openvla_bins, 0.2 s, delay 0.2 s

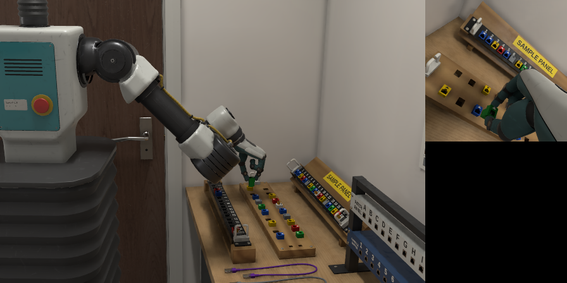R 127 113 1651, 0 96 29, 99 -4 15, 6, tips 15 31 124, 16 60 125, 7 44 64, -10 41 57, -21 41 52. Base. Camera 677, 1 -96 -28

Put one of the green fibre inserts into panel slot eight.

104 134 108 128 128 128 0 128 128 128 128 128 128 128 128 127 127 129 127 128 128 128 128 128 128
